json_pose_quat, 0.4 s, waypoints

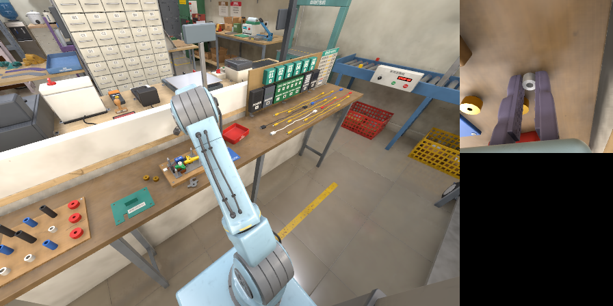R 636 -132 13, 0 -1 -100, 100 2 0, 13. Base. Camera 7 136 541, 60 -44 -67, -59 -81 0
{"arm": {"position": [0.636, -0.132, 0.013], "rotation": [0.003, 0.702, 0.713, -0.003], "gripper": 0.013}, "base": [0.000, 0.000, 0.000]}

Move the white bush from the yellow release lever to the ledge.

{"arm": {"position": [0.636, -0.132, 0.012], "rotation": [0.003, 0.702, 0.713, -0.004], "gripper": 0.028}, "base": [0.000, 0.000, 0.001]}
